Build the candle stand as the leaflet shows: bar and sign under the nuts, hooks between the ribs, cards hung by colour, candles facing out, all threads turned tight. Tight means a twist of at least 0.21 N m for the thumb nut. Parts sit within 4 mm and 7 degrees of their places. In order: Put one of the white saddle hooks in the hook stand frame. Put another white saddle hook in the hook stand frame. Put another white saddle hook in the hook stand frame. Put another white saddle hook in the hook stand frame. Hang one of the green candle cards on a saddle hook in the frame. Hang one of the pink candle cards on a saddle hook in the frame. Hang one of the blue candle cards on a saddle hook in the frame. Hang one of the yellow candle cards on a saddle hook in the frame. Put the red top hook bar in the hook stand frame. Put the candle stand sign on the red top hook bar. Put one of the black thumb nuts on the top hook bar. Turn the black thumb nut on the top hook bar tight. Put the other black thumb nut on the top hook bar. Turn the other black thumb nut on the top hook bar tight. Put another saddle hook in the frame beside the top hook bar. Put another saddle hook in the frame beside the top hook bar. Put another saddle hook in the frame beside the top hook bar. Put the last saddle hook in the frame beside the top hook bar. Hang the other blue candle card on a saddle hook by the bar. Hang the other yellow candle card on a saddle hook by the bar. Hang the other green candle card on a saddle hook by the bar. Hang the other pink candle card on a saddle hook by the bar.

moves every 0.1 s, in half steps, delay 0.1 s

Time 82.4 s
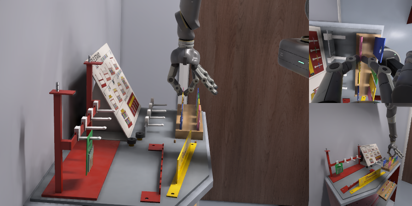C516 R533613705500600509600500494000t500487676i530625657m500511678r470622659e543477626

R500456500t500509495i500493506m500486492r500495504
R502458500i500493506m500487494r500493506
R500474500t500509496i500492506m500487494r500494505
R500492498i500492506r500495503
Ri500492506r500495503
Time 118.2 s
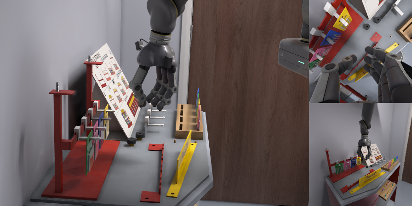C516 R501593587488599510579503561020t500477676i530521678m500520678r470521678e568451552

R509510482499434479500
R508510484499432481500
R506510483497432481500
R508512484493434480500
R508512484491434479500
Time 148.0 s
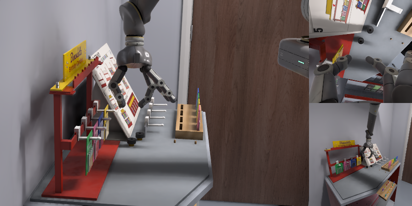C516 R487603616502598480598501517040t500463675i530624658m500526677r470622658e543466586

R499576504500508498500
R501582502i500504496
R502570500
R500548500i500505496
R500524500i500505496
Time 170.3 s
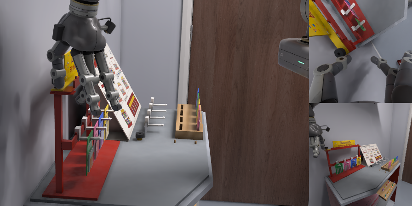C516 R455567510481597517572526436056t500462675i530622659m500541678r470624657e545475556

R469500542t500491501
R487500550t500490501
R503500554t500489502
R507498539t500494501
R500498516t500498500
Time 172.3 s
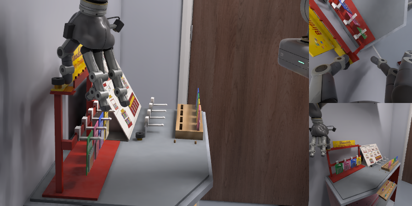C516 R460567519481597518571526434063t500455676i530622659m500541678r470624657e548467561

R508500494
Rt500500499
Rt500499500
Rt500498500
R500498500t500504500i500502498m500496500
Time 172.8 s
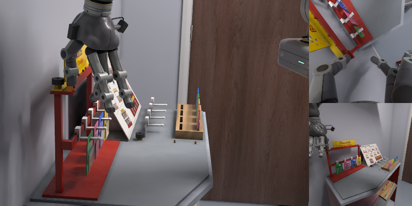C516 R462566516481597517572526435059t500458676i530622659m500541678r470624657e549466560

R500484500t500510500m500489500
R500470500500498500500t500505499i500501499m500492499r500499501
R498468501500494500500t500502500i500503497m500498500r500501500
R495474505500490498500t500501500m500498500
R485484509501476494500t500509498i500501499m500487497r500496503
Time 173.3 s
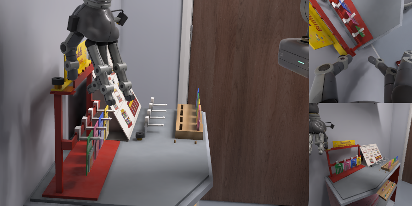C516 R462562515481597517573526436046t500464676i530621660m500533678r470624657e550464561

R476492513500462494500t500503500i500504497m500497500r500499500
R468498519500452492500t500505499i500503497m500494499r500499501
R466496520500444492500t500511498i500499500m500486497r500496504
R464494520500440494500t500501500i500502498m500498500r500501499
R464494520500440494500t500498501m500506502r500502499
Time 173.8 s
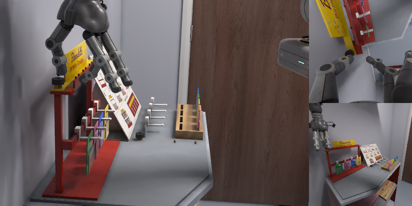C516 R455559519482598510593520469031t500470675i530622659m500524676r470623658e546466567

R467496518499444496500
R471500515500452498500e474526537
R483512510500466498500e466538551
R488516507500480498500e466548555
R490520506500492500500e472544545
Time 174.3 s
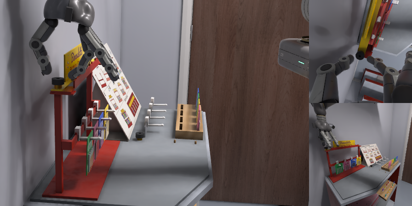C516 R448559523483599502597516516038t500469675i530624657m500529678r470624657e539474577

R496526501e488526524
R502520499e494512509
Re501500502
R500502500
hold
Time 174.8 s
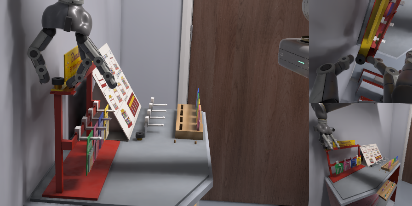C516 R446564524483599502597516520038t500468675i530624657m500530678r470624657e535480583

Rt500502500m500497500
Rt500504500m500495500
Rm500495500
Rt500504501m500495500
Rt500504501m500495500
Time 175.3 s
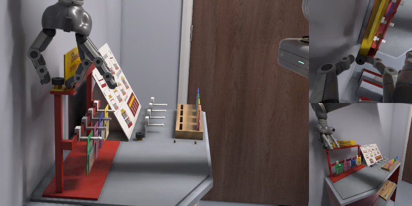C516 R446564524483599502597516519033t500471675i530624657m500527678r470624657e535480582

Rt500504500m500499500
Rt500506500
Rt500503499m500495498
Rt500510497i500496504m500482494r500495504
Rt500516493i500493506m500471488r500493506
Rt500519492m500468486r500493506
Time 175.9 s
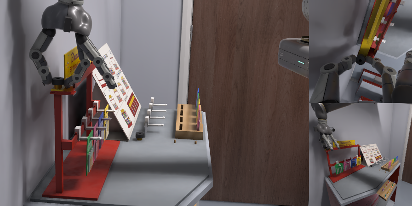C516 R446564524483599502597516519024t500476676i530623658m500523678r470622659e535480582

R500498500496514501500t500520492i500492506r500492506
R500498500493534502500i500492506r500492506
R500498500489558501500i500492506r500492506
R500498500487578501500i500492505r500492505
R500498500485588502500i500492505r500492505e502494499
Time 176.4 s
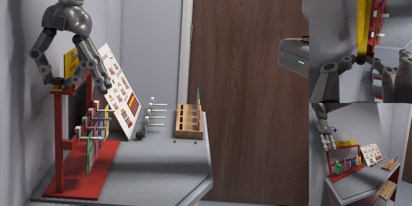C516 R447564524484599501598516486023t500476676i530611668m500522678r470611668e536480582

R500498500485590502500i500492505r500492505
R498498500485582502500i500492504r500492505
R498498500487572503500
R498498500491552502500
R498498500496532501500i500495502
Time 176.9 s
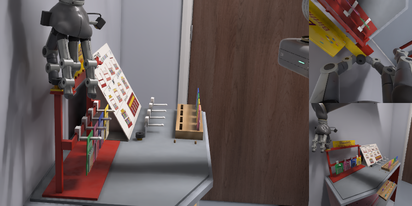C516 R447564524483599501560511420022t500477675i530599674m500522678r470600675e536478581

R498498500498516501500
hold
hold
R498498500500498500500t500516494m500473489
R498498500500496500500t500507498m500488497
R498498500500492500500t500499500i500501500m500501500
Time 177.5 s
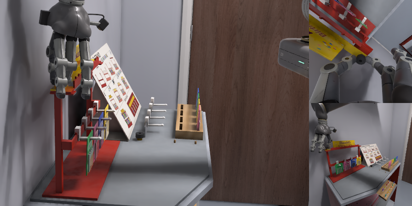C516 R447564524483599502551510415022t500477675i530595676m500522678r470599675e537478580

R498498500502484500500t500498500m500502500e497506505
R499500498508454500500t500497500m500502499
R500500500515422500500t500496500i500499500m500503499
R502500500516410500500t500494500i500511494m500505500r500511494e495508513
R502500500515408500500i500517490m500505500r500515491
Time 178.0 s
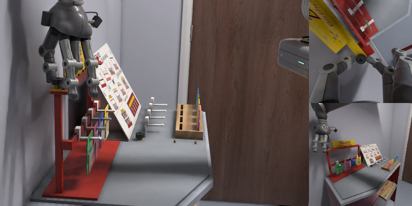C516 R446564524483599501572513432028t500474676i530597676m500526678r470599675e536479581

R500502502515412498500t500496500i500520488m500503500r500513491e493512513
R500500500515418498500i500517488m500501500r500514489
R500502500511438499500i500512491r500512490
R500500500506464500500i500508493r500512490
R500498500502484500500r500509493
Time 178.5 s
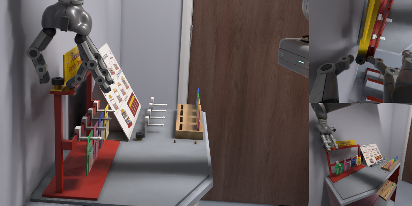C516 R446564524483599501598516513039t500469676i530620661m500530678r470616664e535481584

Ri500503498r500505496
Rr500504496
hold
Rt500501500m500499500
Rt500505500m500495500
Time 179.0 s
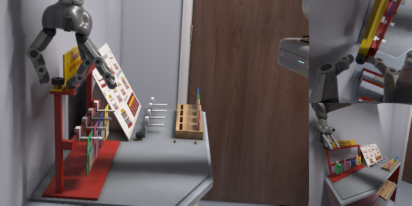C516 R446564524483599501597517520039t500468676i530625657m500530678r470624658e535481584

hold
Rt500505500m500495500
Rt500505500m500495500
Rt500505500m500495500
Rt500504499i500499501m500494498r500499501
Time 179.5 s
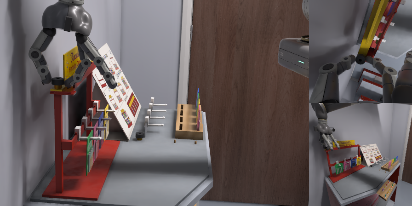C516 R446564524483599501597517520028t500474676i530625657m500525679r470625657e535481584

Rt500510496i500496504m500482493r500494505
Rt500517493i500493506m500472488r500493506
R500500500498512500500t500519492i500492507m500470487r500492506
R500500500496530501500t500519492i500492506m500470487r500492506
R500498500491552502500t500519493i500492506r500492506
R500498500487574501500i500492506r500492505e501500502
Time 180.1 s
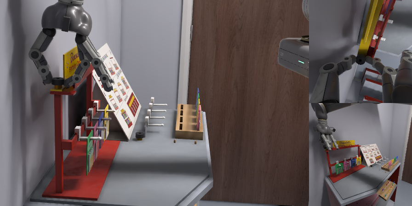C516 R446564524483599501598517509024t500476675i530617664m500523677r470616664e535481583

R500498500485586502500i500492505r500492505
R500498500485590502500i500493504r500492505
R500498500485586502500i500497502r500492505
R500498500487574503500i500495503r500492505e502496500
R500498500491556502500i500494503m500471488r500491504
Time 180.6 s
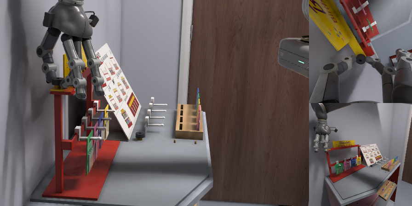C516 R446564524483599501575514435023t500476675i530606671m500523677r470604671e535480582

R500498500494536500500i500497502
R500498500496518501500i500498501r500495502
Ri500498501
R502498500500502500500i500499500
Ri500499500
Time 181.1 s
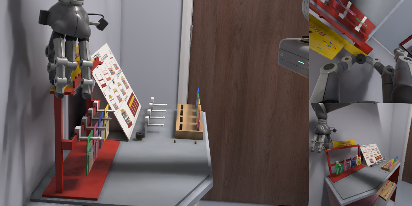C516 R446564524483599501551510415022t500477675i530601674m500522677r470595676e535480583

Ri500498501
hold
Rt500513495m500480492
R500498500500498500500t500504499i500501500m500494498
Rt500499500i500502499m500501500
R502500500502494500500t500498500m500502500
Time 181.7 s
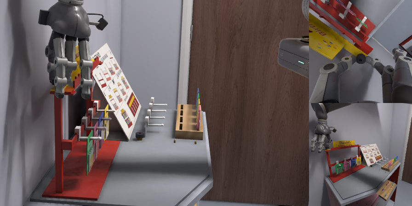C516 R446564524483599501552510415024t500476675i530599675m500523677r470594676e535480582

R502500500504482501500t500497500m500503500
R500500500508450500500t500495500i500502499m500504500r500502499
R500500500513422499500t500494500i500513492m500505500r500515492
R500500500517410498500t500495500i500515491m500503500r500520489e499508506
R500500500517408498500i500514491r500520488
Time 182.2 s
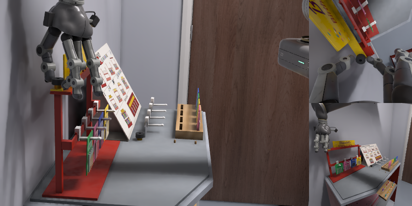C516 R446564524483599501584515447035t500470676i530606671m500529678r470602673e535480583

R500500502515412500500i500511491r500517488
R500500502515418500500i500507494r500511491
R500500500511440499500i500505496r500507494
R500500498504468499500i500504497r500504497
R500500500502488500500i500505496
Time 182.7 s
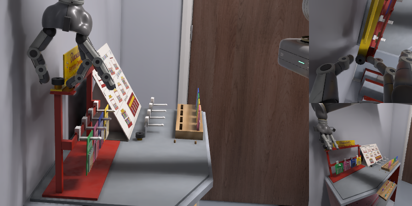C516 R447564524483599501598517514038t500468676i530617664m500529678r470622659e535481583

Ri500505496
R500500500500500500500i500504496
R500500500
Rt500501500i500503497m500499500
Rt500504500m500496500
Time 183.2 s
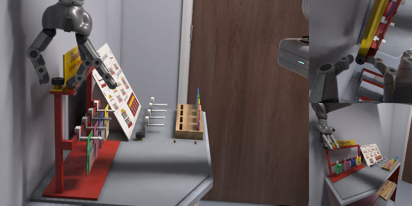C516 R446564524483599501597516520038t500468676i530621661m500529678r470625657e535481584

hold
Rt500504500m500496500
Rt500504500m500496500
Rt500504500m500496500
Rt500504500m500500501
Rt500503499i500503497m500494498
Rt500511496i500499500m500482493r500496503
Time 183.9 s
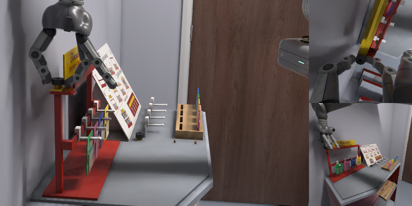C516 R446564524483599501597517520028t500474676i530621660m500525678r470625657e535481584

Rt500517493i500496503m500471487r500492506
Rt500518493i500494505m500471488r500492507
R500498500498514501500t500519493i500495504m500471488r500492506
R500498500494532500500i500496503m500472488r500492506e500500502
R500498498489554501500i500496502r500492506
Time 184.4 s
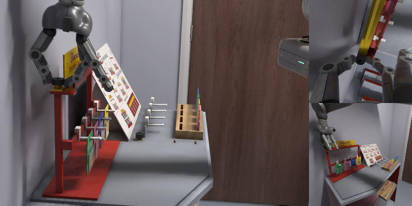C516 R447564524483599501598517512024t500475675i530612667m500522677r470615665e535481584

R500498498487576501500i500497502r500497502
R500498498485588500500e500500498
R500498498485592502500t500516494i500495503m500475490
R500498500485586502500t500518493i500496503m500472488r500499501
R497496497487574503500r500497502
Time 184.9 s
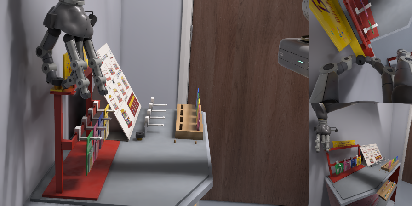C516 R447564524484599502579514440023t500476675i530607671m500522677r470608670e535480583

R493498494491554502500i500498501m500471488
R495498497493536502500i500501499r500499500
R497498497495518503500
R496498499500506502500i500499500m500472488r500499500
Ri500497502r500496502
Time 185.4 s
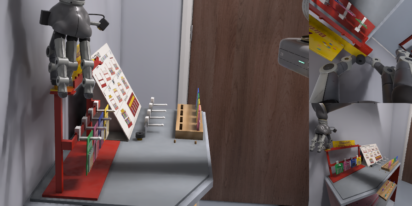C516 R447564524483599501551509415022t500476675i530606671m500522677r470605671e536479583

Ri500496502r500494503
Rt500515494i500496502m500475490
Rt500507498i500499500m500488496r500501500
R498498500500498500500t500499500i500503499m500500501r500504498
R498498500502494500500t500498500m500502500
